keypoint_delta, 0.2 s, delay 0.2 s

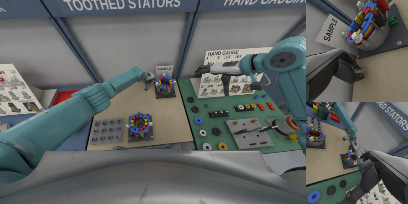R 254 356 300, 0 100 0, -71 0 70, 96, tips 15 -30 112, 21 123 113, 4 124 114. L -38 594 519, -19 97 18, -71 0 -71, 3, tips 15 -33 124, 16 -58 126, 7 -45 64. Base. Camera 611, 0 86 51, 100 0 0

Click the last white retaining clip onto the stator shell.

R500500500t500500500m500500500 L500458494501499500494499495t501492498i501508497m500500499 B500500500
